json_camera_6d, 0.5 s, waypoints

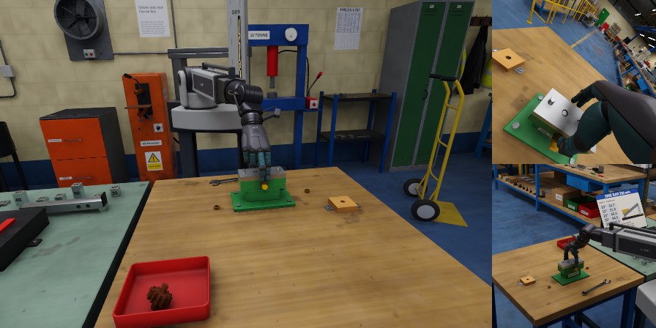R 46 22 775, 3 93 37, 15 36 -92, 69, tips 14 5 122, 24 89 123, 6 89 123, -8 29 71, -18 30 63. Base. Camera 394, -2 -93 -36
{"arm": {"position": [0.046, 0.022, 0.775], "rotation": [0.988, -0.084, 0.127, 0.149, 0.362, -0.920], "gripper": 0.069, "thumb": [0.014, 0.005, 0.122], "index": [0.024, 0.089, 0.123], "middle": [0.006, 0.089, 0.123], "ring": [-0.008, 0.029, 0.071], "little": [-0.018, 0.030, 0.063]}, "base": [0.000, 0.000, 0.000]}

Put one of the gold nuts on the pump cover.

{"arm": {"position": [0.045, -0.003, 0.766], "rotation": [0.988, -0.084, 0.127, 0.149, 0.362, -0.920], "gripper": 0.069, "thumb": [0.015, 0.006, 0.122], "index": [0.024, 0.089, 0.123], "middle": [0.006, 0.089, 0.123], "ring": [-0.009, 0.031, 0.077], "little": [-0.018, 0.032, 0.070]}, "base": [0.000, 0.000, 0.000]}
